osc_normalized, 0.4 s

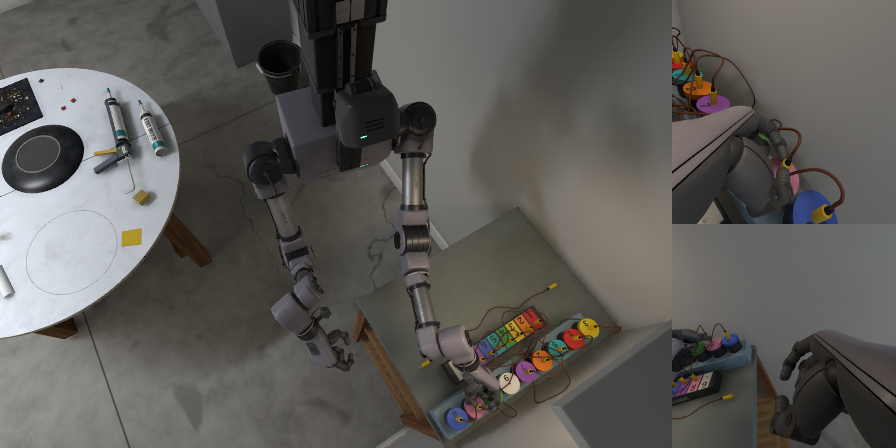R 562 -146 204, 9 71 -70, 96 -24 -12, 9, tips 16 30 108, 22 63 109, 5 43 74, -11 40 66, -27 38 60. L 811 141 138, 67 -36 -65, -35 -92 15, 0, tips 14 -36 109, 22 -56 111, 5 -45 63, -12 -43 56, -28 -40 51. Base. Camera 658 -211 1367, -37 11 -92, 31 95 -1

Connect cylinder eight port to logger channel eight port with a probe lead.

[0.000, 0.000, 0.000, 0.000, 0.000, 0.000, 0.82, 0.000, 0.000, 0.000, 0.000, 0.000, 0.000, 0.000, 0.000, 0.000, 0.000, 0.000, 0.000, 0.000, 0.000, 0.000, -0.008, -0.001, -0.040, 0.000, 0.000, 0.000, 0.99, 0.006, -0.016, -0.016, 0.000, 0.013, -0.019, 0.000, 0.000, 0.000, 0.000, 0.000, 0.000, 0.000, 0.000, 0.000, 0.000, 0.000, 0.000]
